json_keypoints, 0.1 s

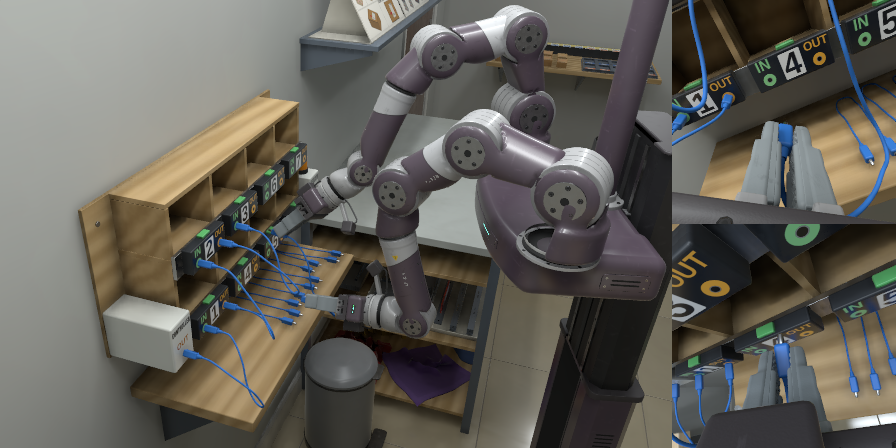R 549 -95 250, 75 9 -66, -28 -86 -42, 12. L 469 20 149, 94 -31 -13, -33 -78 -54, 12. Base. Camera 374 1042 902, 5 -87 -48, -100 -7 3
{"right": {"points": [459.6, -105.8, 329.0, 553.6, -81.8, 256.5, 544.8, -109.2, 243.1]}, "left": {"points": [356.5, 57.7, 165.4, 464.0, 7.7, 140.7, 474.7, 32.4, 157.8]}, "base": [0.0, 0.0, 0.000]}

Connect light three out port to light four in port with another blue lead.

{"right": {"points": [467.1, -121.2, 371.5, 555.7, -84.6, 298.6, 550.9, -101.0, 287.5]}, "left": {"points": [403.3, 32.1, 163.9, 517.7, 0.3, 143.9, 522.3, 15.8, 155.7]}, "base": [0.0, -0.1, 0.000]}
